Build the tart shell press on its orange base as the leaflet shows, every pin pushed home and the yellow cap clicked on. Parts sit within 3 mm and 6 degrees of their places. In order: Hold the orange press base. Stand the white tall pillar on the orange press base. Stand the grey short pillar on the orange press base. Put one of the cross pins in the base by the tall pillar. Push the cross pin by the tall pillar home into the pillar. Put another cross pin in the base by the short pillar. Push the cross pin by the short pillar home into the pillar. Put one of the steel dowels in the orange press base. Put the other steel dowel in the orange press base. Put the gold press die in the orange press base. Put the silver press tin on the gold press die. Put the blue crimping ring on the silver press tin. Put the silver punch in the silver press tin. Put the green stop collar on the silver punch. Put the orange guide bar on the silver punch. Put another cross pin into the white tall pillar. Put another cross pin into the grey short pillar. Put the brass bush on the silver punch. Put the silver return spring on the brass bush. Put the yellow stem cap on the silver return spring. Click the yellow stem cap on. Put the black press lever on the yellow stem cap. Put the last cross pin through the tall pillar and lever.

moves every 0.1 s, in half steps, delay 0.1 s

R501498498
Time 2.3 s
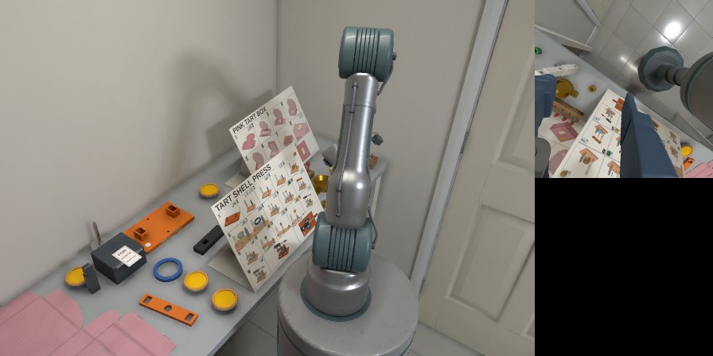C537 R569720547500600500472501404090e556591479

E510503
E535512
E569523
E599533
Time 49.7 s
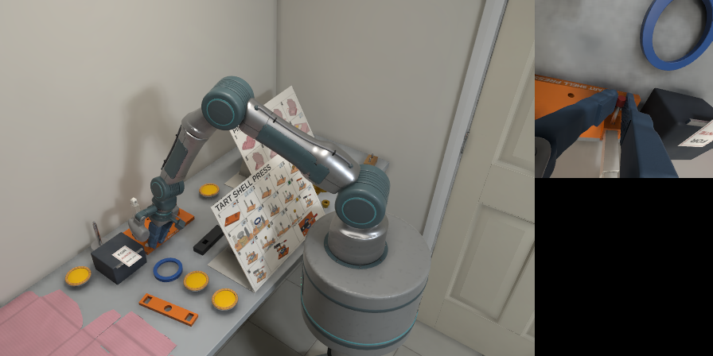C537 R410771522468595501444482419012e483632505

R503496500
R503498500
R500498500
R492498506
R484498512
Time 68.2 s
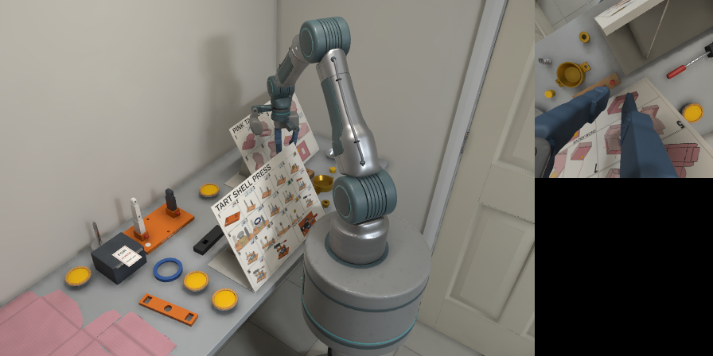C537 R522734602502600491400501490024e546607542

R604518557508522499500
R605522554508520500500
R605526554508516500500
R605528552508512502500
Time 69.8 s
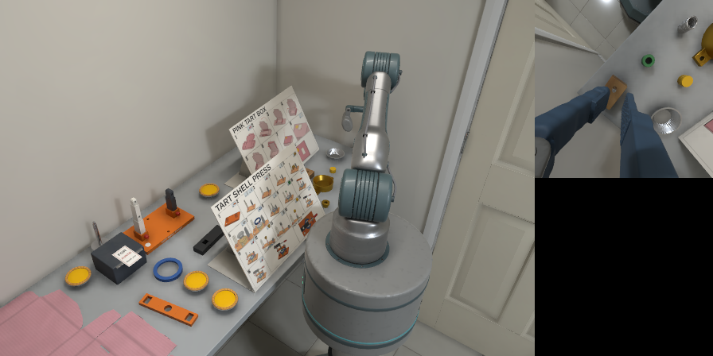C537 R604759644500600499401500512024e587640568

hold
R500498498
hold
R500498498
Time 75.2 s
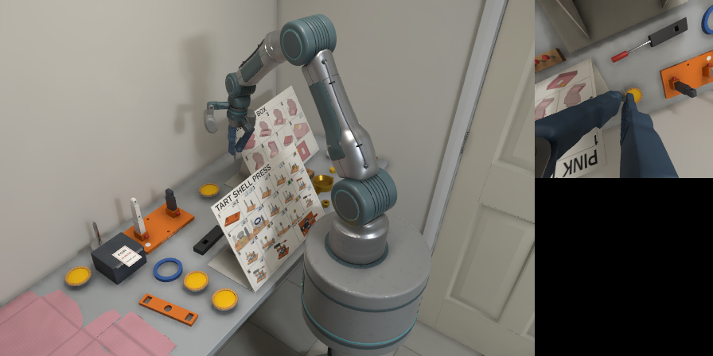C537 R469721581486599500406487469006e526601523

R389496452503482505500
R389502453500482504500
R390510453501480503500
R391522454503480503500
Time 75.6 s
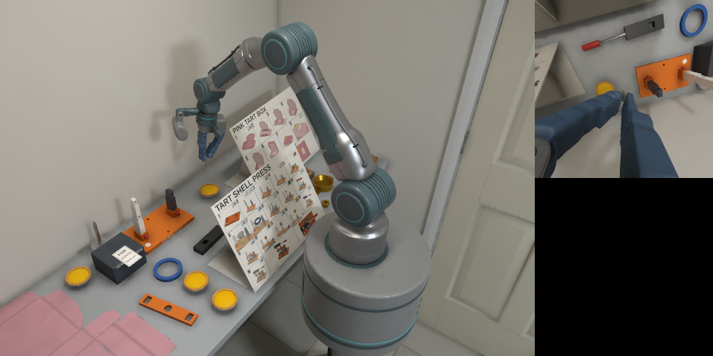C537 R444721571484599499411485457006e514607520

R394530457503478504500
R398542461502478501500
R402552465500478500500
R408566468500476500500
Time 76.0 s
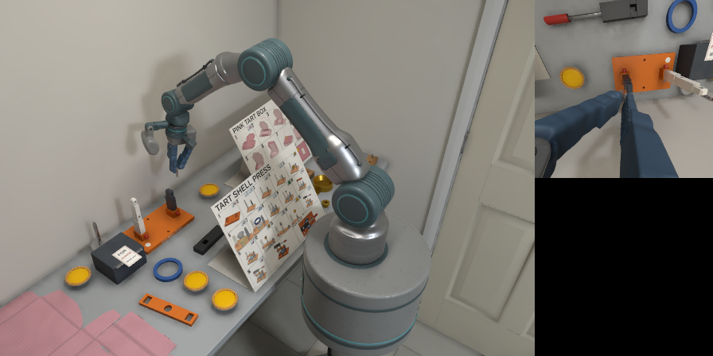C537 R424727563484599498418486445006e503616520

R415576474501476498500
R428588478500476497500
R437596485500476497500
R452598490498478496500
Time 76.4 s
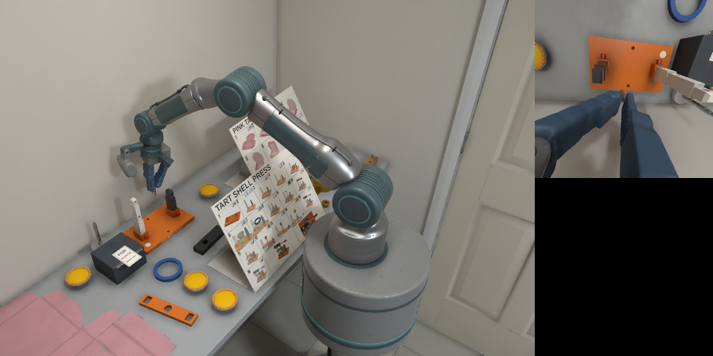C537 R405744557488599496429488431006e487635521

R465590492497480494500
R480568496499484496500
R494542499499490498500
R502516499500496500500
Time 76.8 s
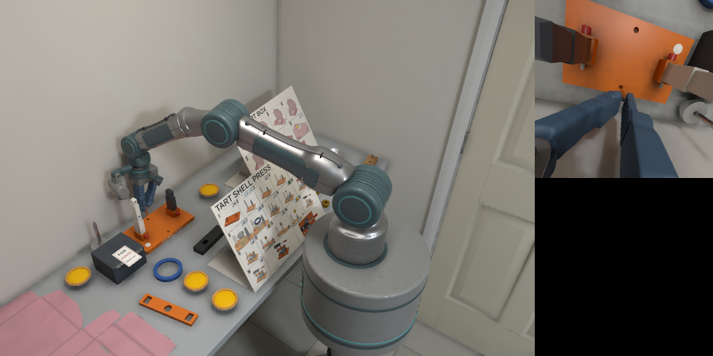C537 R396763556493600493439490421006e478658522

hold
R502498499
hold
hold
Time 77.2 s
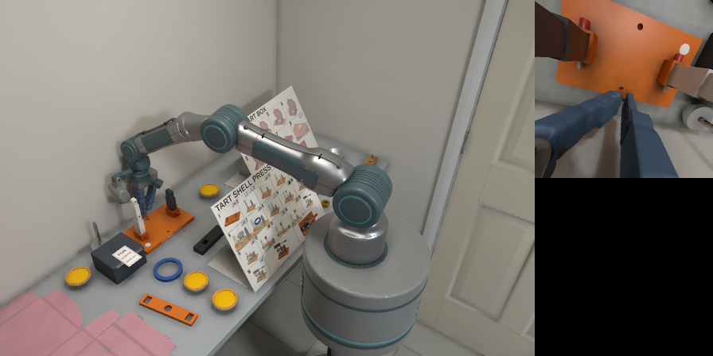C537 R396765556494600492441490420006e478661522

hold
R504496499
hold
hold
hold
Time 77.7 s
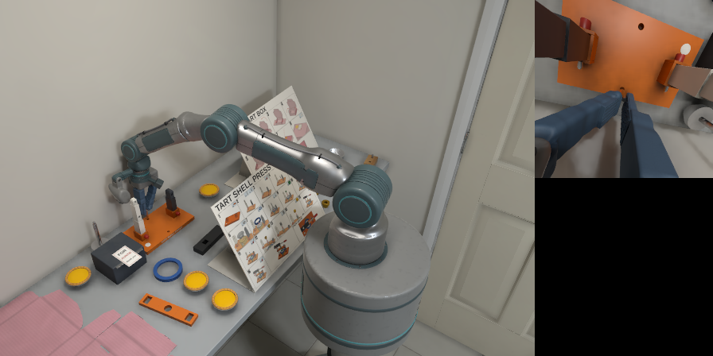C537 R396766556493600492441490420006e478661523

R503498498499500498500
R503500498499500496500
R503504498499500496500
R502508496
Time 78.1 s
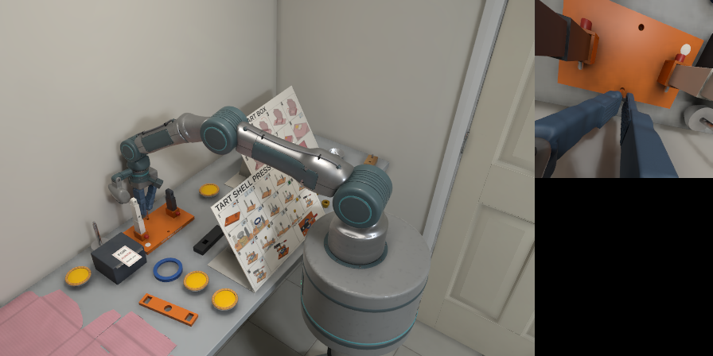C537 R396766556496600492441491420006e477662523

R503510498
R503508498
hold
hold
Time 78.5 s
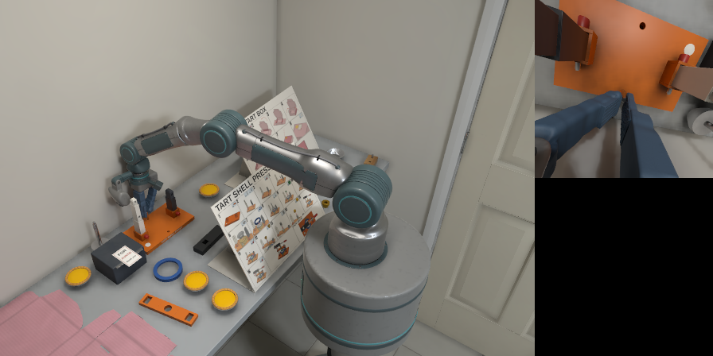C537 R396768556496600492441491420006e477665523

hold
R502504499
R502510499500500500511
hold
R503500498
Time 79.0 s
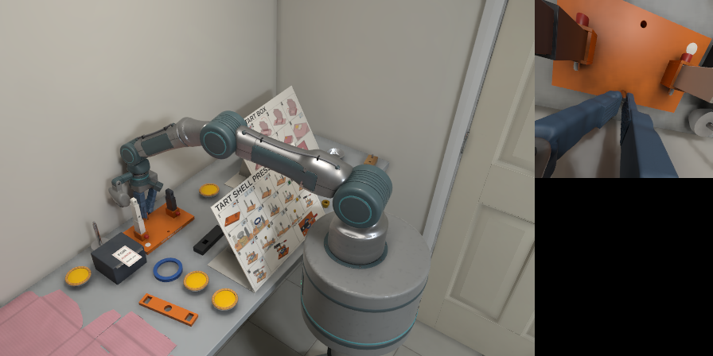C537 R396770556496600491441491420006e477666523

hold
hold
R502488496
R502474496501500502507
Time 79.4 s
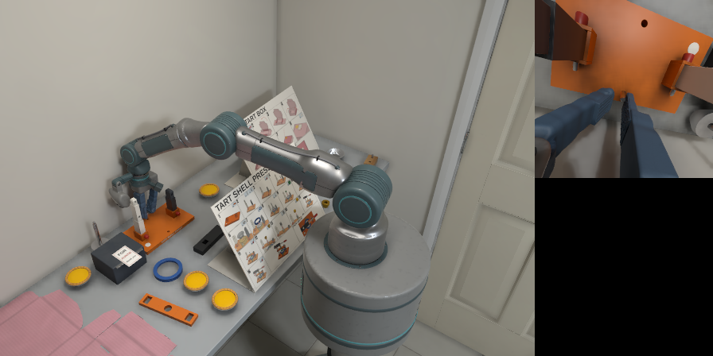C537 R396770556496600491441491420017e477666523

R503448500502500506500
R508422507504502509500
R524398515508504517500
R537388520510506523500
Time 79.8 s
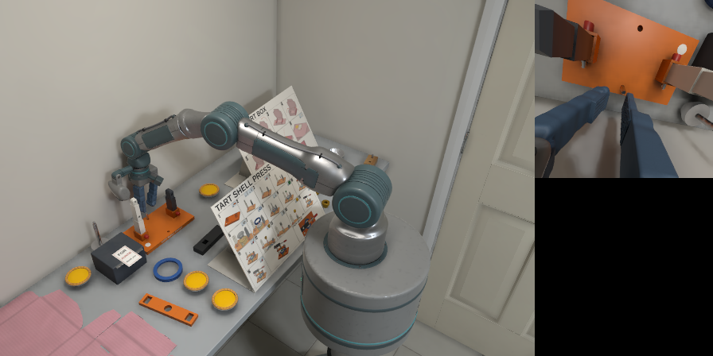C537 R396760557492599493441490420024e479656522

R555392526509508525500
R569406529510512525500
R582422534508516525500
R593434536505520524500
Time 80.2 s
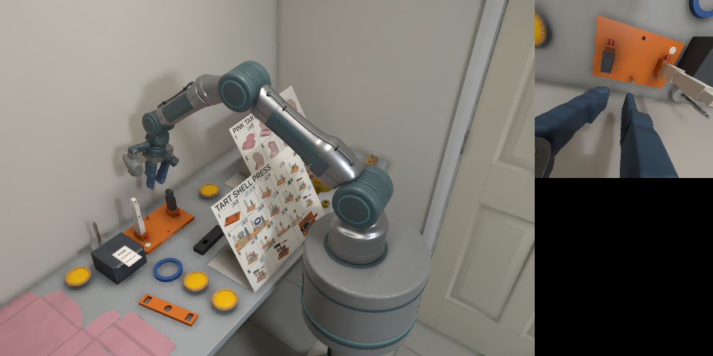C537 R408738563474596502438484423024e494626521

R602446538502522523500
R607454539499526518500
R609464539497528513500
R611470539497530508500
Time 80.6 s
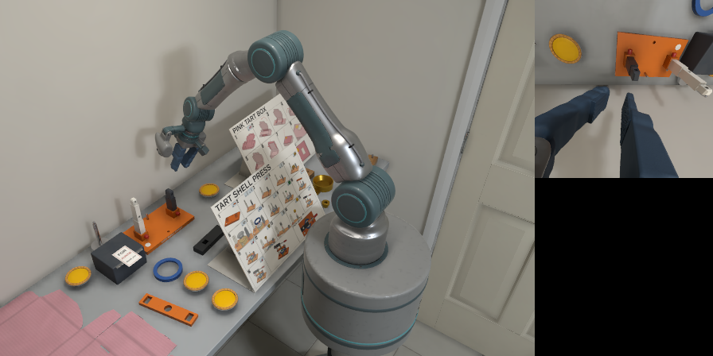C537 R429726571458590509429474434024e513607520

R612474541495534504500
R614474543495536501500
R614478544492538498500
R616482544491540494500
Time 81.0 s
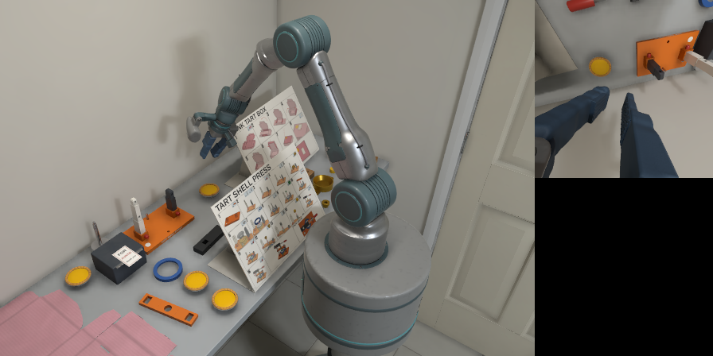C537 R453721581457588517417468454024e528599519

R616486545490540491500
R616490546491542487500
R618492548492542485500
R620496549493542483500
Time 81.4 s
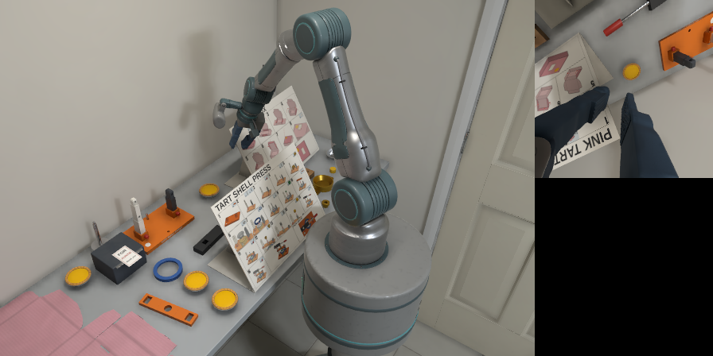C537 R478718591467592522406470483024e539594519

R621500548494542480500
R619504548495540478500
R619508550495538478500
R619512551496536480500
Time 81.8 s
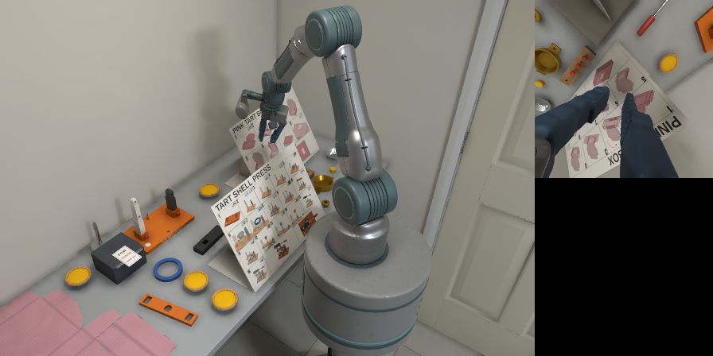C537 R503718602485596525403481513024e545594522

R618516551497534480500
R616520550498530480500
R614526549500526483500
R614530550501520487500
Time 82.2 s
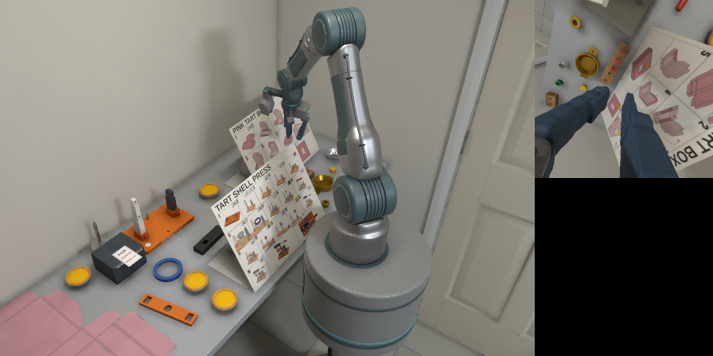C537 R531723614505597523408496539024e550599532

R611534549500510491500
R609536548
R608540548
R608544548
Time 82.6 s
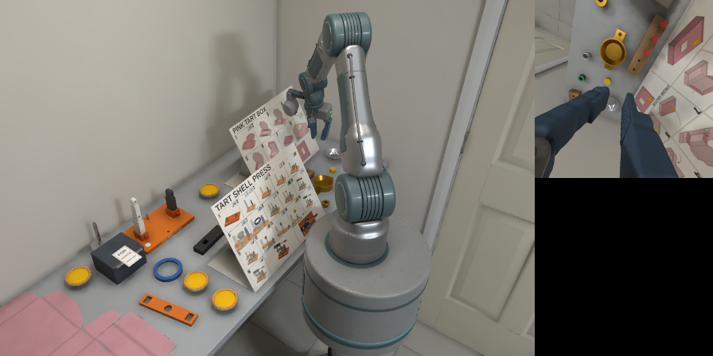C537 R551729623511597522411500545024e556603540

R606546549
R603548548
R603550546
R603552546
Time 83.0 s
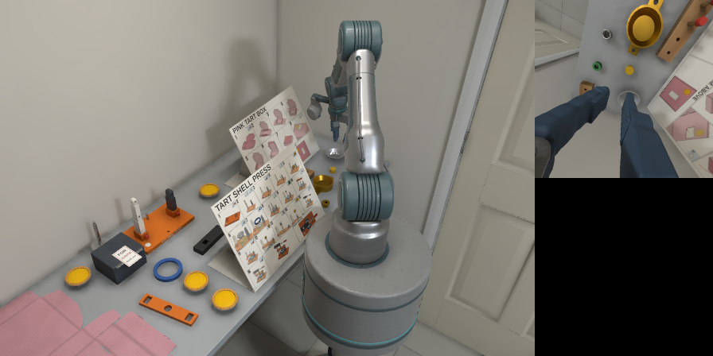C537 R574739634511597522411500545024e567612550

R603552546
R601554547
R594552544
R583548538
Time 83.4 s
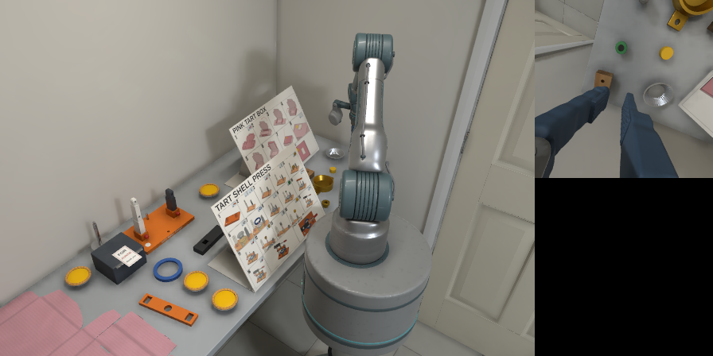C537 R595751644511597522411500546024e578625560

R561536527
R538524517
R517510507
hold
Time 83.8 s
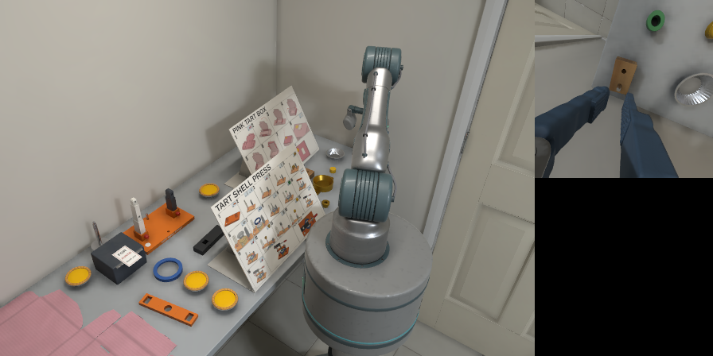C537 R609760651511597522411500545024e586636566

hold
hold
hold
hold
R498498496
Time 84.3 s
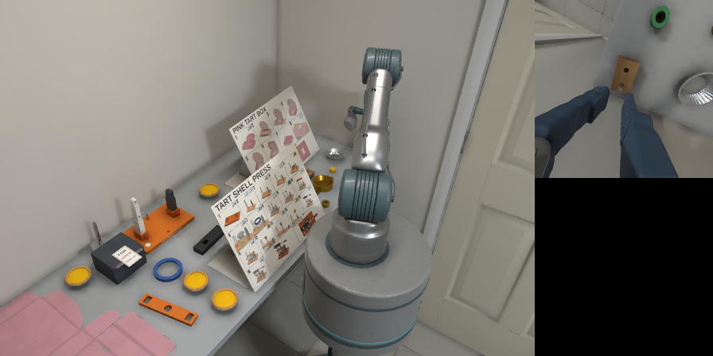C537 R610760651512597522411500545024e586636566

hold
hold
hold
R504510500502500499500
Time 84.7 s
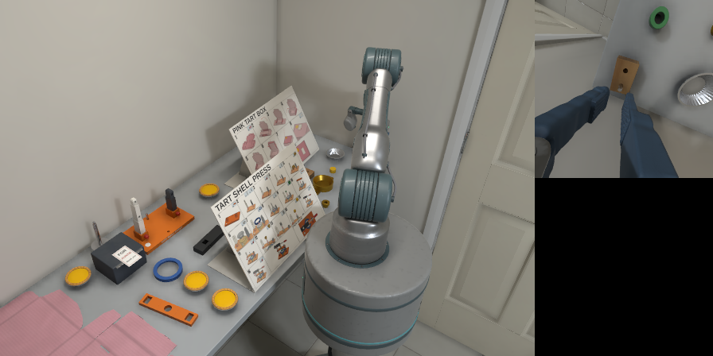C537 R609760651512597522411500545024e586636566

R508524503504498500500
R511534503
R511534504503498501500
R505528502
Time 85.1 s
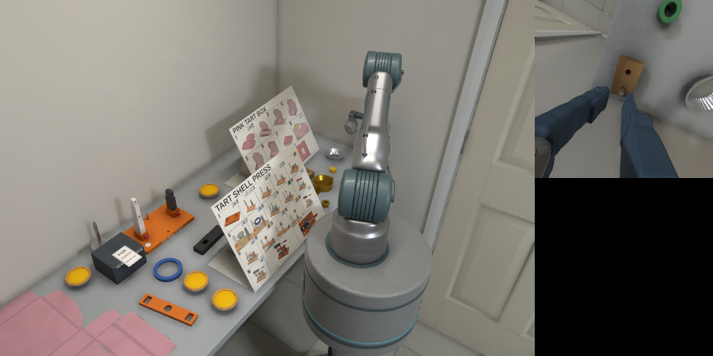C537 R611766652512596524410500545024e587639567

R504516500502500499482
R502506499
R501500497
hold
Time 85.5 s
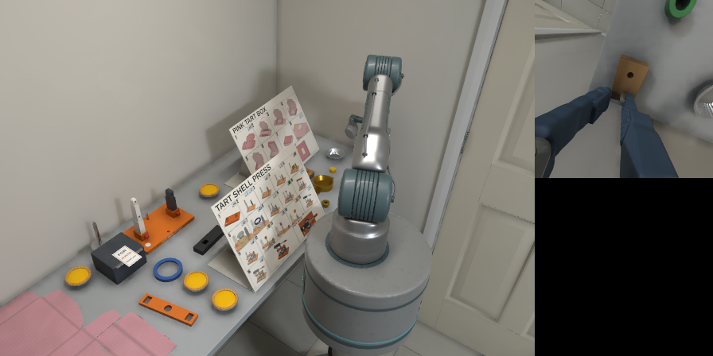C537 R612769652512596525410500544007e588642569

hold
hold
R501496497
R501488497
R501478497
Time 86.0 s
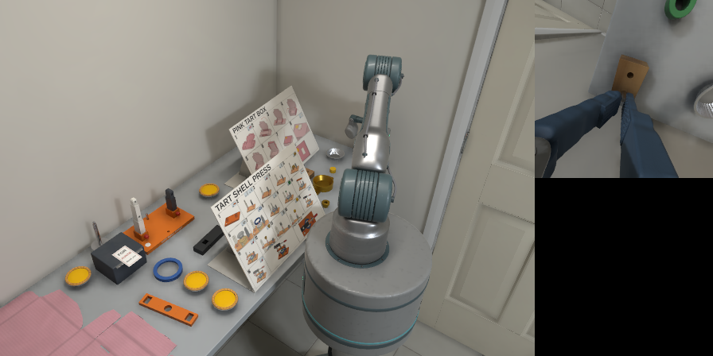C537 R612769652512596525410500544006e588642569

R499470498
R496466496498498501500
R475466486496494500500
R450468471491490500500
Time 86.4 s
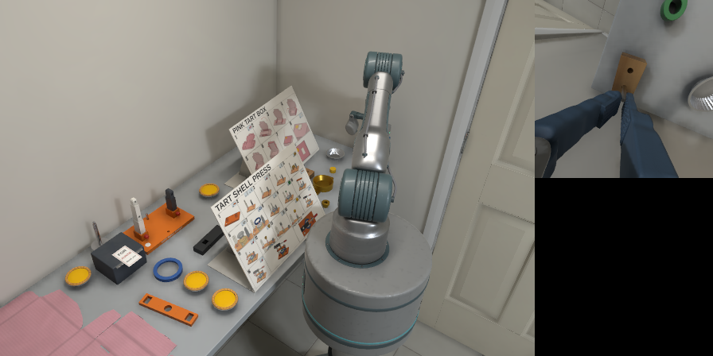C537 R611764652512596525410500544006e588639567

R423462459488486499500
R407456449489484500500
R400452446492484501500
R398452444492486501500
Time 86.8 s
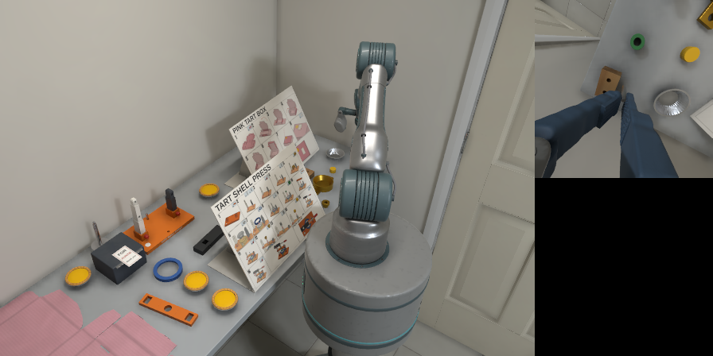C537 R594755643510598519406503534006e577626561

R397454444490486501500
R395454444490486503500
R395456444493484504500
R395456444493484504500
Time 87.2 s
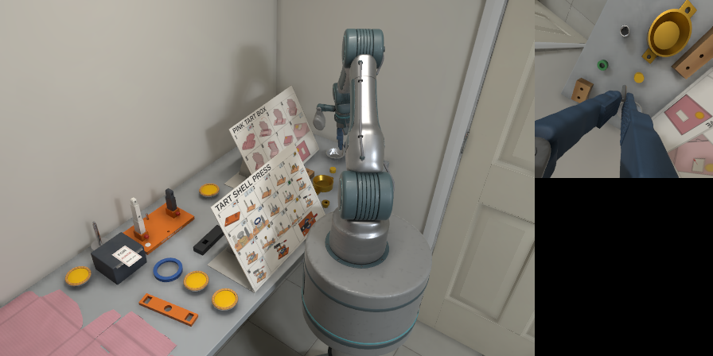C537 R571746631507599514403504523006e565615553

R396458443493484504500
R394460444493482505500
R394462444493480505500
R394462442493480507500
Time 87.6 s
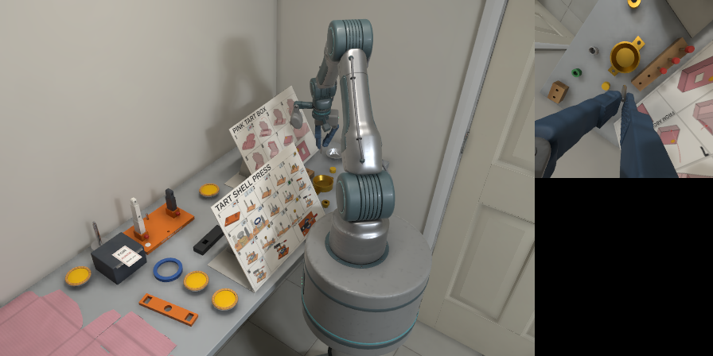C537 R548738619504599510401503510006e555607544

R393464443495478506500
R391468441494476508500
R390474440496474508500
R390478441496474508500
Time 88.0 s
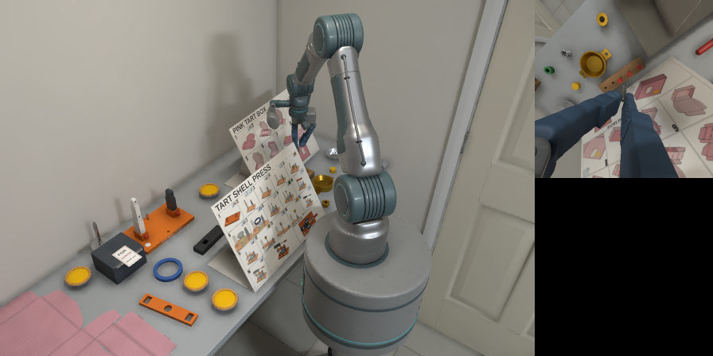C537 R528732609499600507400499495006e549603538

R391484440497472510500
R391490438499470510500
R390498436498470510500
R390504437499470510500
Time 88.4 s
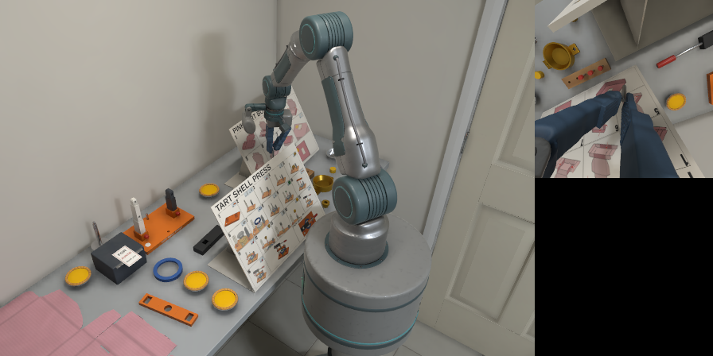C537 R501729594492600504404493472006e538600529

R392512437501470511500
R394518435501470509500
R395524435502470510500
R396530434502472510500
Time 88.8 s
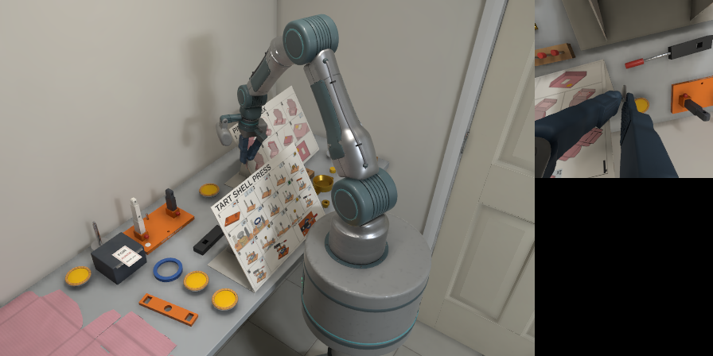C537 R478732581486599503413489452006e528602526

R399536435504472509500
R399540435505472508500
R402544434504474508500
R405546434504474508500
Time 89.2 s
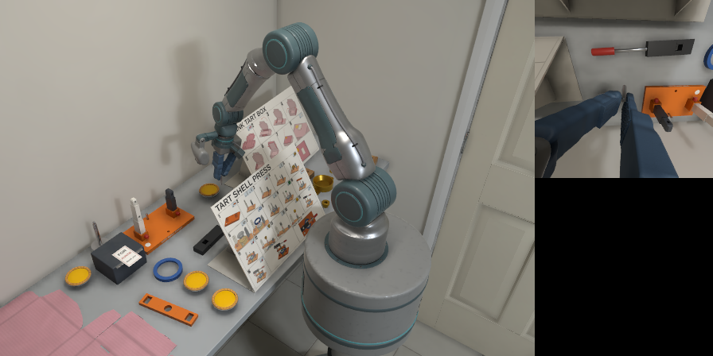C537 R459739569481598502424487436006e518606524

R405548435506474508500
R406550436506474508500
R407554436507472507500
R409554436506472508500
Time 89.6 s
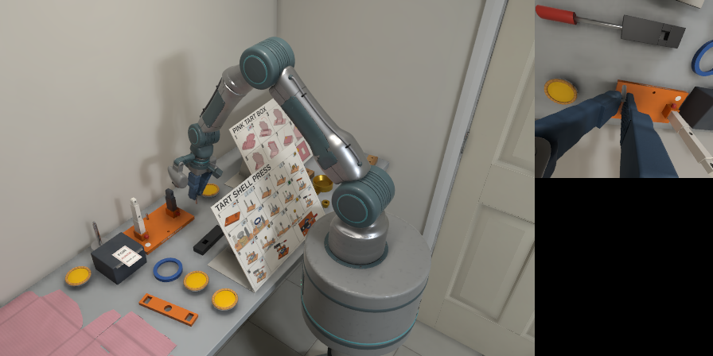C537 R438750555476597501438486422006e504615520

R414554440508470507500
R424548445509470506500
R447534462509474507500
R472518481505480506500
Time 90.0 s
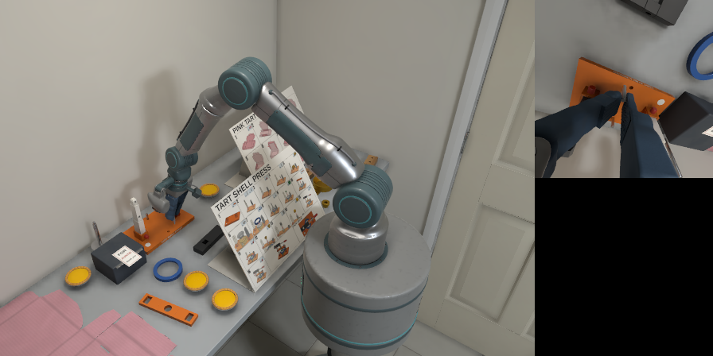C537 R420762543473596501457489410006e491626515

R490504493502488504500
R499500498501496502500
hold
hold
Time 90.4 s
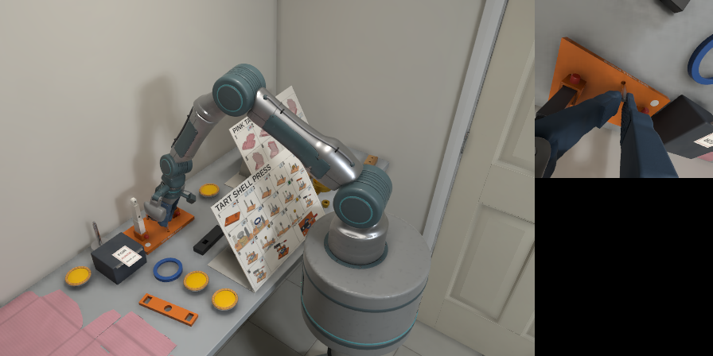C537 R416764540471596501466491406006e489628514

hold
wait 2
R503496501
hold
hold
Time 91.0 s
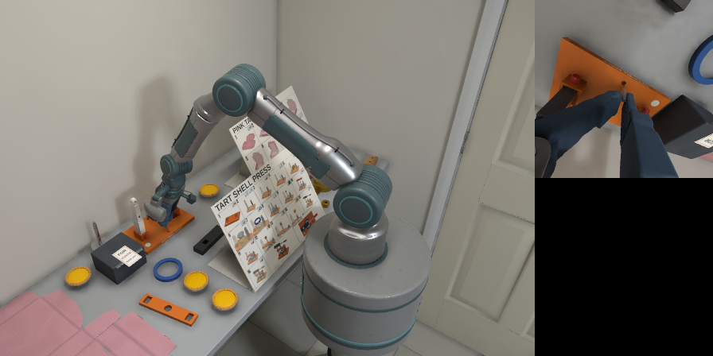C537 R416764540471596501466491406006e489628515

hold
R503500497502500499500
R503502497506500498500
R504502499507500497500
R502502499507500497500
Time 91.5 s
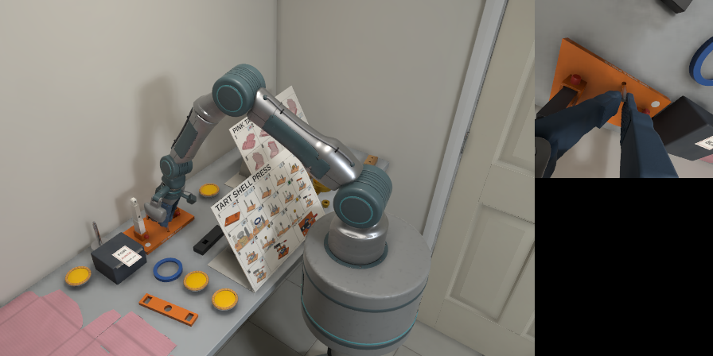C537 R417765540472596504466493406006e488628513

R502506499506500498500
R501508497
R502508499
R502508499
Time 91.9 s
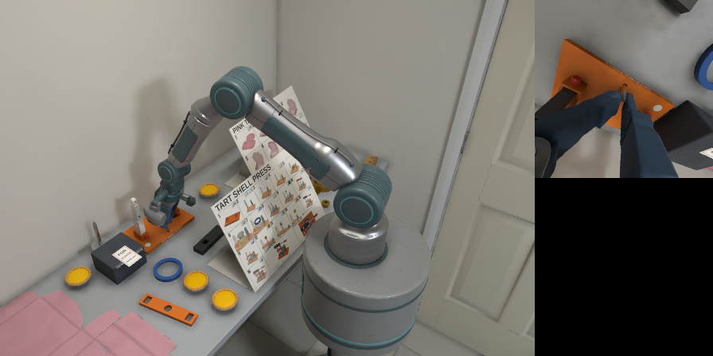C537 R416767540473596506466497406006e487630513

hold
hold
hold
R504504499
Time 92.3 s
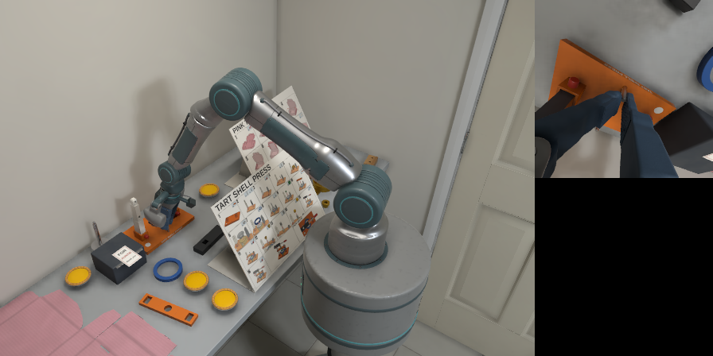C537 R417768540473596506466497406006e487630513

R502510499500500500511
hold
R502500499
hold
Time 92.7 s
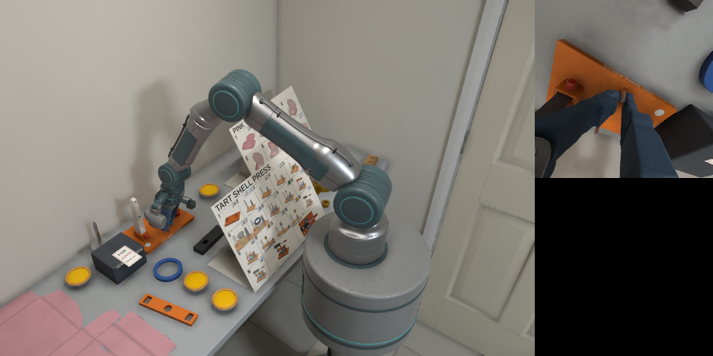C537 R417769540473596506466497406017e486631513

R503496497
R503488497
R507478495500500500540
R518456497500500500540
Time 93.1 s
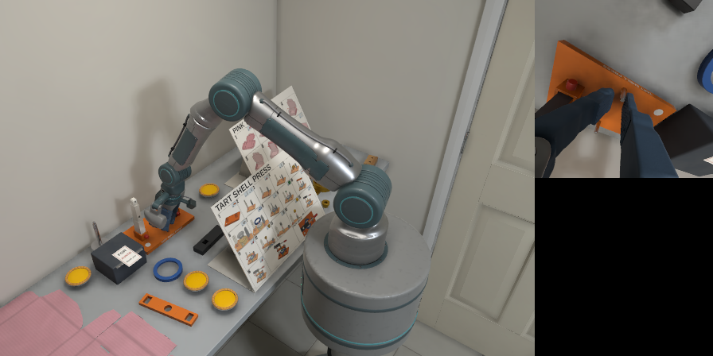C537 R417768540473596506466497406031e487630513

R533434503500500500540
R554420514500500500531
R575420523
R588426535
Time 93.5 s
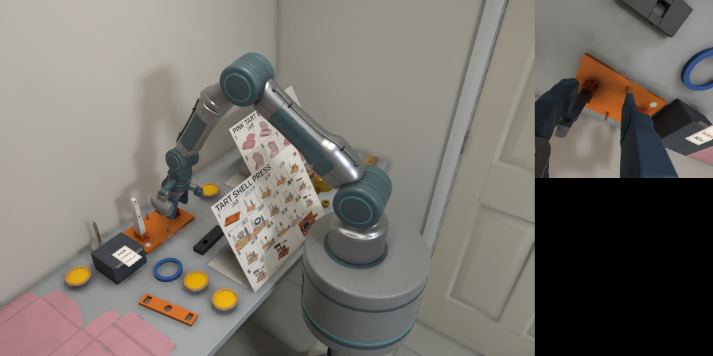C537 R426754542473596507466497406078e494620512

R592434540
R594442546
R597446547
R598450551
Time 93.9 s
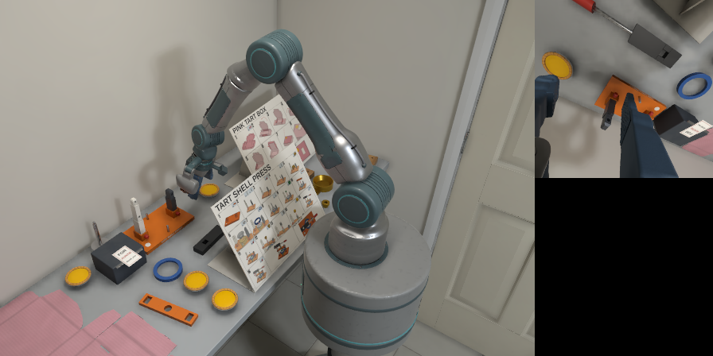C537 R448739552472596506466497406088e515604514

R599454553
R598458555
R598460557
R597460560502498499500
